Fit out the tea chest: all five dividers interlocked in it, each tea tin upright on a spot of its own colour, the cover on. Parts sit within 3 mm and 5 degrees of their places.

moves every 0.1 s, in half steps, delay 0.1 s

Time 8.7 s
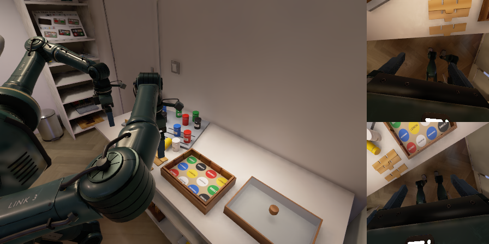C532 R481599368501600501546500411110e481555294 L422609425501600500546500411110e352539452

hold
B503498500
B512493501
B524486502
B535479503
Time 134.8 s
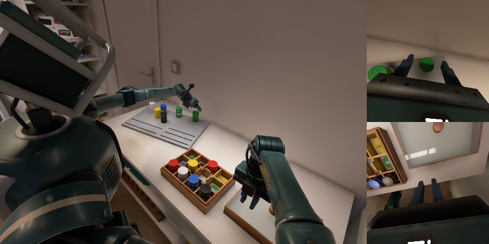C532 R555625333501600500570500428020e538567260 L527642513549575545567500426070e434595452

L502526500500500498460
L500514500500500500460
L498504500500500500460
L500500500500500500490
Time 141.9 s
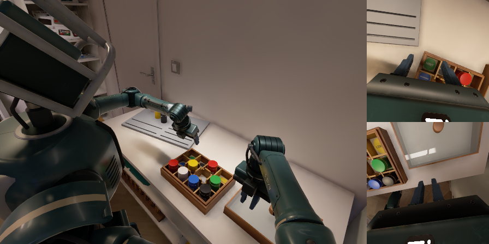C532 R555625333501600500570500428020e538567260 L511635430523591534583500444070e435592453

L452500594485488511500
L454498595485488509500
L454498593485488509500e439482515
L452498592485488509500
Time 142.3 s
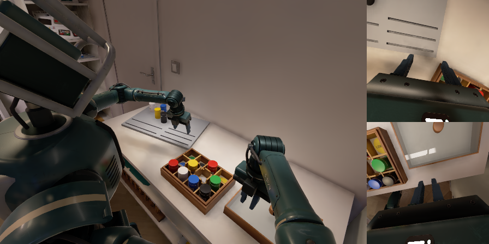C532 R555625333501600500570500428020e538567260 L502635449515595526587500451070e420589457

L454496595485488507500
L454498593485488507500
L454498593485488507500
L454498593485488507500
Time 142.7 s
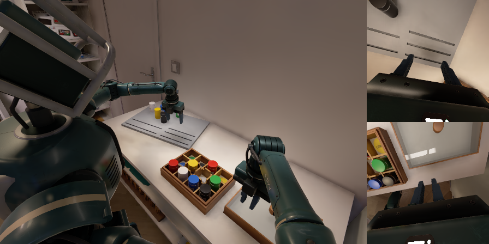C532 R555625333501600500570500428020e538567260 L491635470507599516591500459070e412587458

L454500593485488507500
L456500591486490505500
L456502593488490505500
L456510591492492503500e518490501
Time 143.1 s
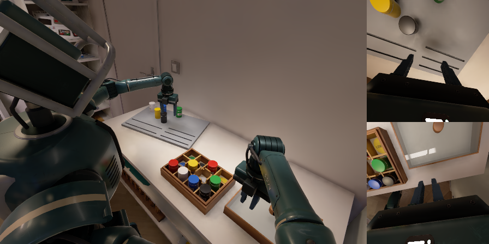C532 R555625333501600500570500428020e538567260 L480635493501600503595500468070e412586458

L459518583494496502500
L469524560498498502500
L483526535
L495518516
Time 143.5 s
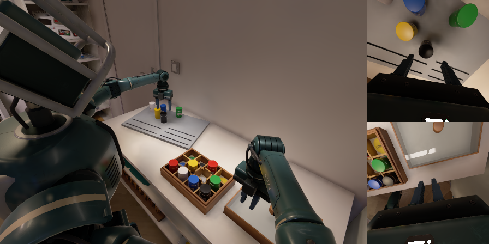C532 R555625333501600500570500428020e538567260 L473640507500600500595500470070e416586458

hold
hold
hold
L500514502
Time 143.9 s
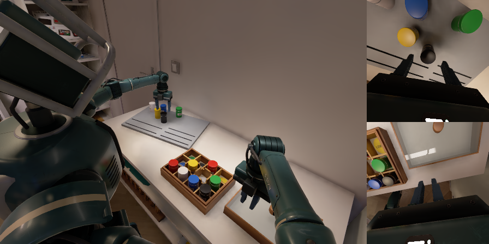C532 R555625333501600500570500428020e538567260 L473640507500600500595500470070e416586458

L500530502
L502538500
L502538500500500500460
L500532500500500500460
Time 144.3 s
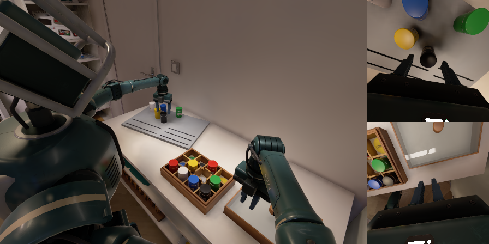C532 R555625333501600500570500428020e538567260 L473647508500600500595500470070e417589457

L500520500500500500460
L500508500500500500460
L500502500500500500460
L500500500500500500460
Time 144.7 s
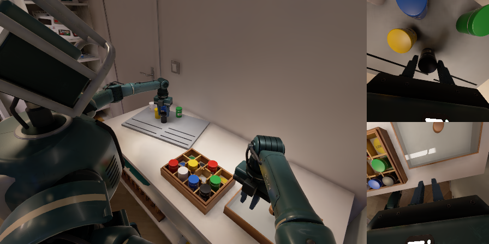C532 R555625333501600500570500428020e538567260 L473651508500600500595501470043e418590457

L500500500500500500490
L500500500500500500490
L500500500500500500490
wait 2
L503484492
L510466481
L524458456
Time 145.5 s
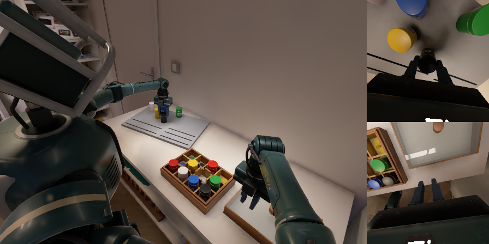C532 R555625333501600500570500428020e538567260 L473648506500600500595501470043e416589458

L538462429
L545468415
L547474412498498500500e500492500
L550480410
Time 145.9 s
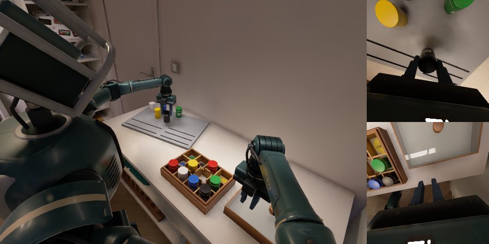C532 R555625333501600500570500428020e538567260 L482641491500600501595500470043e415588458

L550482410
L550484408500500500500
L550484408
L550484410
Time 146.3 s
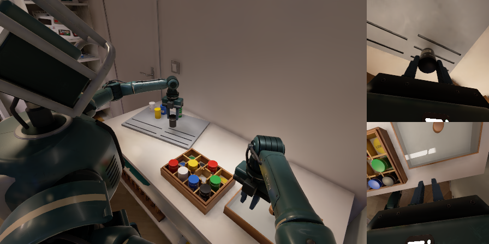C532 R555625333501600500570500428020e538567260 L493637470500600501596500471043e420588457

L548484410e545500492
L550484410500498500500e547496490
L550484410e553496486
L550484410
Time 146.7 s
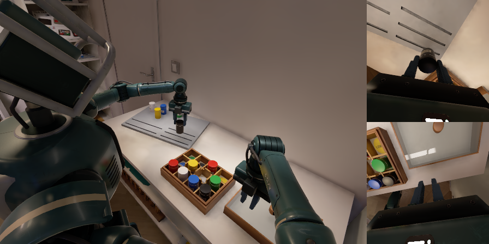C532 R555625333501600500570500428020e538567260 L505633448500600501596500472043e431588455

L550484410
L550484408
L550484408
L550486410
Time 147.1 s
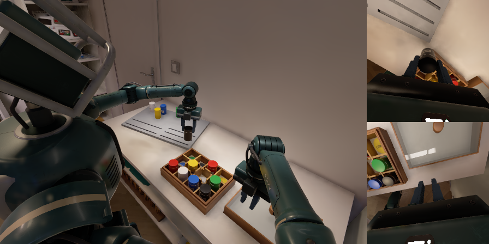C532 R555625333501600500570500428020e538567260 L516629427500600500596500472043e446588448

L549490412500498498500e563494461
L547496414e564490457
L543504421
L528514448
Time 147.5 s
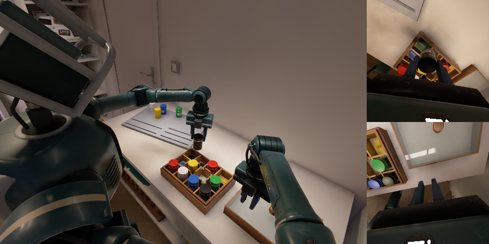C532 R555625333501600500570500428020e538567260 L525628410501600500596500473043e459587439

L514522475
L505516492
hold
hold
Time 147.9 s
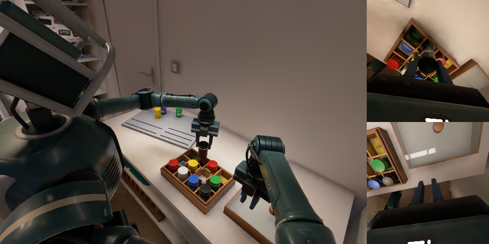C532 R555625333501600500570500428020e538567260 L528631405501600500596499473043e461589437

hold
L498516502
L498534504502500500500
L500550506
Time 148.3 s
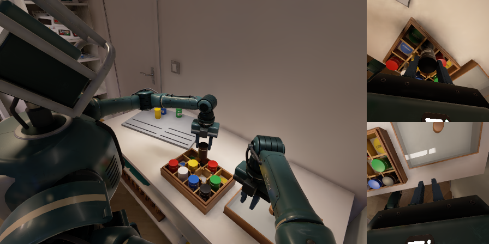C532 R555625333501600500570500428020e538567260 L528635405501600501596499473043e461591437

L500556504502498500500
L500558502
L500554498
L500538498
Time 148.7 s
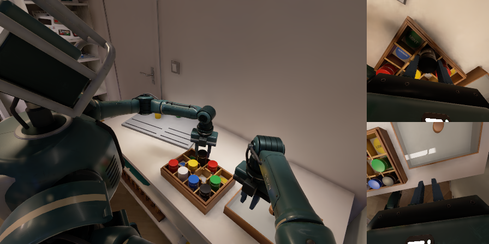C532 R555625333501600500570500428020e538567260 L528648406500600502596500473043e460597436

L500522500
L500510502
L500504500500500500510
hold
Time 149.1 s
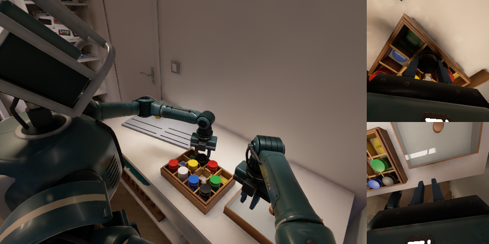C532 R555625333501600500570500428020e538567260 L528651405501600502596500473047e459598436

hold
hold
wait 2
L500478500
L500458504
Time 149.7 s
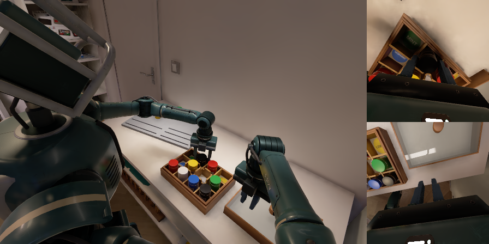C532 R555625333501600500570500428020e538567260 L528649405501600502596500473053e459597436

L497452518
L491458537502502500517e486470521
L482466567504504500500
L477476590506504498500
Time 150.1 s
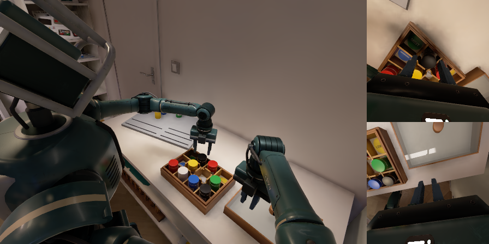C532 R555625333501600500570500428020e538567260 L527640412501600503596500472053e456592441

L474484600510506497500
L473490604514508495500
L475494604514508495500
L475496606514508495500
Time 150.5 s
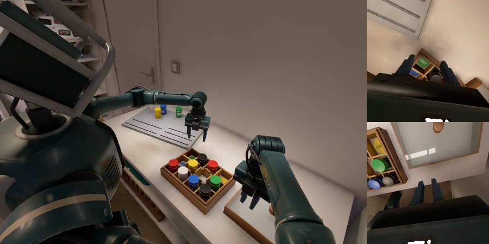C532 R555625333501600500570500428020e538567260 L521637434504599511595500467070e445589448

L475496604514508495500e452484526
L473496604516508495500
L473494604517508493500
L474496602515508493500
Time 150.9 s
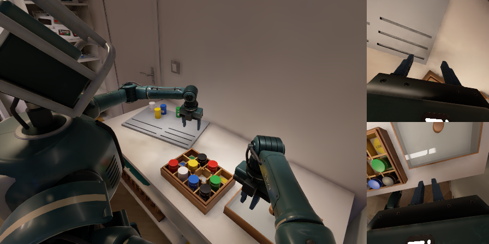C532 R555625333501600500570500428020e538567260 L515636457509597522592500461070e434587454

L475498604513508493500
L475498604515508493500
L473496604515508493500e461490511
L473494604515508493500
